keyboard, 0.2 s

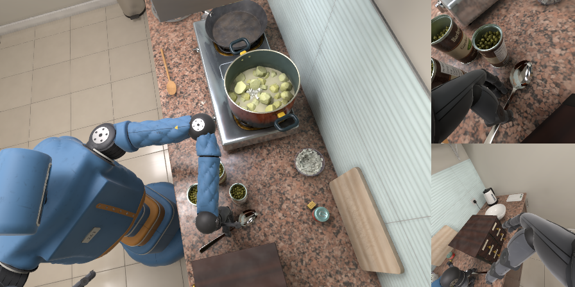R -376 686 -124, 70 60 39, 32 22 -92, 96, tips 17 -13 122, 29 106 124, 6 107 125, -18 107 121. L -88 1063 63, 18 85 -49, 1 -50 -86, 40, tips 17 -19 123, 26 -75 125, 6 -75 124, -13 -40 67. Camera 1096, -12 93 36, 99 13 0

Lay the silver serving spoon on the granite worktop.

L> r2 w1 z17 thumb 0 8 0 index 1 -7 0 middle 0 -8 0
